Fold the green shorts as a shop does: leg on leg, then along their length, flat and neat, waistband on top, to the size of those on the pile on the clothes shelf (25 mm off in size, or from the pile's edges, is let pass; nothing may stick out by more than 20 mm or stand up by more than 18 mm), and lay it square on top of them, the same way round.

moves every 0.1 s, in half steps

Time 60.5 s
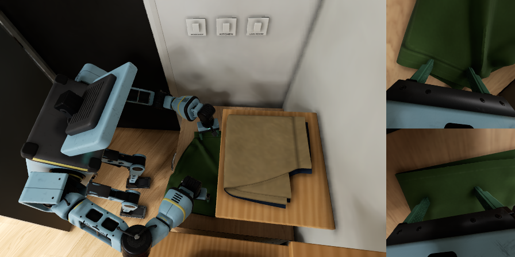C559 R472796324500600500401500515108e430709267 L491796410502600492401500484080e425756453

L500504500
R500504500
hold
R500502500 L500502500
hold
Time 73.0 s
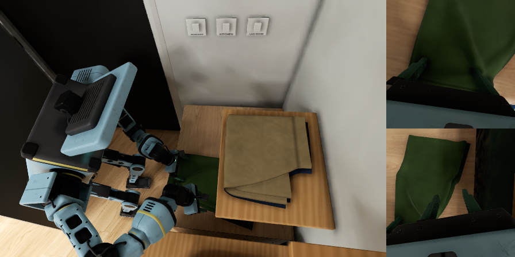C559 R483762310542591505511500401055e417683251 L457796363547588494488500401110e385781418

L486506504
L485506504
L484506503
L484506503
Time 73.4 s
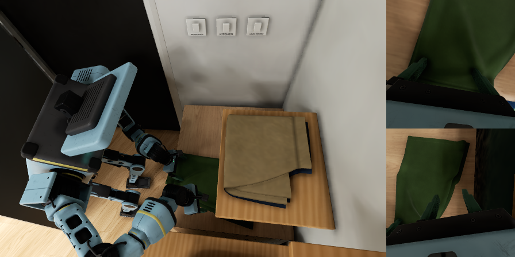C559 R483762310542591505511500401055e417683251 L455796363547588494488500401110e383782419

L484506503
L484506503
L486506504
hold
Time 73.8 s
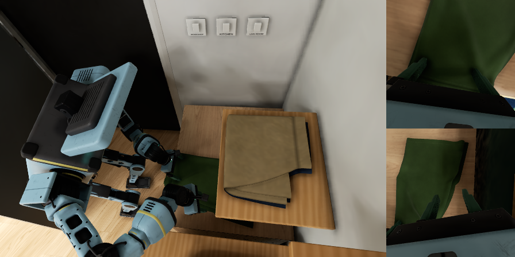C559 R483762310542591505511500401055e417683251 L452796364547588494487500401110e381782420

L494506502
hold
hold
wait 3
L501496502500502500493
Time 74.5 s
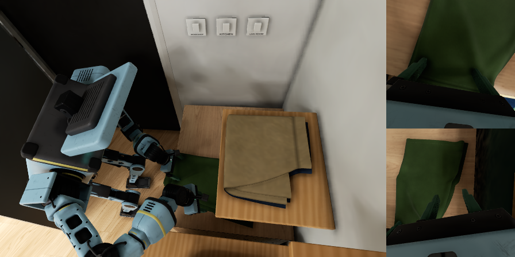C559 R483762310542591505511500401055e417683251 L452796364547588494487500401110e381782420

L501480506506510498500
L501464513511520495490
L506456519512524493490
L508454525513522490481
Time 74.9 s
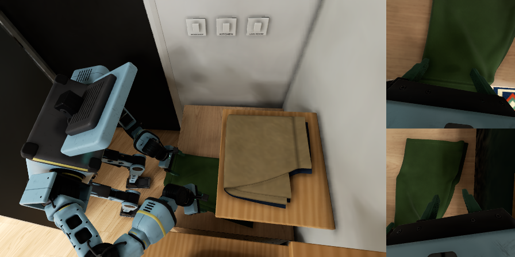C559 R483762310542591505511500401055e417683251 L453788367550586493473508404099e385782423

L510460533513522490500
L512464538512524493488
L514472544512524493500
L515478541511522491500
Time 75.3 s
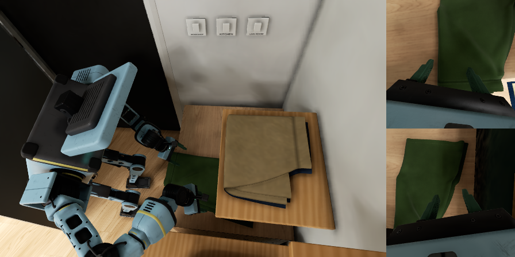C559 R483762310542591505511500401055e417683251 L455781376555583492458519411080e390781431

L509488527
L504496509
L501500502500500500500
L500500500
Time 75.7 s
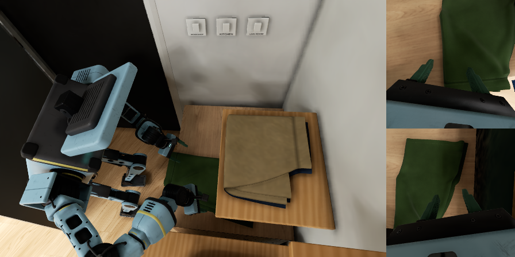C559 R483762310542591505511500401055e417683251 L456780378556583491455521413080e392780435

B499500500
B491502497
B476504493
B461507489
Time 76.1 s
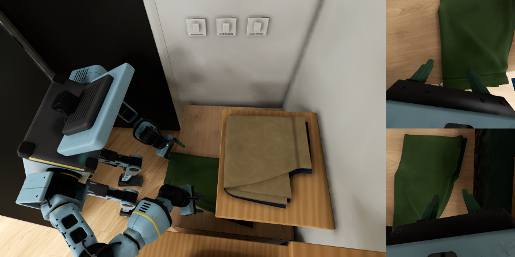C559 R476763310542591504509500400055e411683251 L450780378555583491454521414080e388780435

B452508487
B452508487
B461507490
B475505493
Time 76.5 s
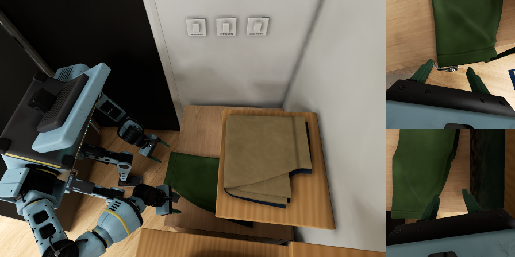C559 R456762310543590503506500400055e387683253 L432779379555582489451521415080e371780438

hold
hold
hold
hold
